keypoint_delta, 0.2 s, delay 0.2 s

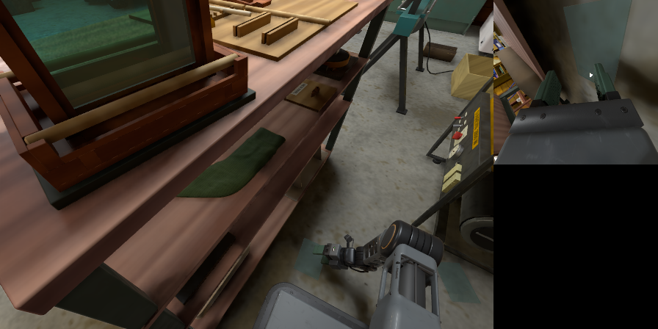R 314 967 353, -65 69 33, 61 72 -32, 57. Base. Head 28 48. Camera 1038, 0 74 67, 100 0 0

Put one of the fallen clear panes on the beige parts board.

R455487522522553489580536459 B500500500 E500500
